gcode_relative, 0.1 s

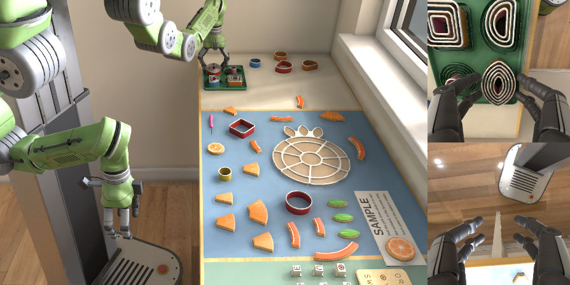R 239 -181 69, 0 0 -100, -33 95 0, 53, tips 18 -34 146, 18 35 146, -18 35 146, -18 -35 147. L 96 753 37, 0 0 -100, -92 -40 0, 62, tips 18 39 146, 18 -39 146, -18 -39 147, -18 39 146. Base. Camera 684 -743 825, -29 75 -60, 93 37 2

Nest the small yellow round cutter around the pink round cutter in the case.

T1 G91 G1 X0.0 Y0.0 Z0.0 A0.0 B0.0 C0.0 S53.5
T2 G91 G1 X4.4 Y-3.2 Z5.0 A0.0 B0.0 C-1.0 S65.0
